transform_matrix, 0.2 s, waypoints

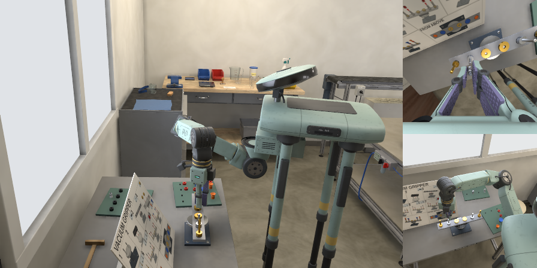R 386 412 203, 0 0 -100, -11 -99 0, 11. Base. Camera 183 1428 860, 19 -91 -36, -98 -21 4
matrix: 0.994 -0.110 -0.002 0.386 -0.110 -0.994 0.003 0.412 -0.002 -0.003 -1.000 0.203; gripper: 0.011
base: 0.000 0.000 0.000

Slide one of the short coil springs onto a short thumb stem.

matrix: 0.994 -0.110 -0.001 0.388 -0.110 -0.994 0.002 0.412 -0.001 -0.001 -1.000 0.188; gripper: 0.000
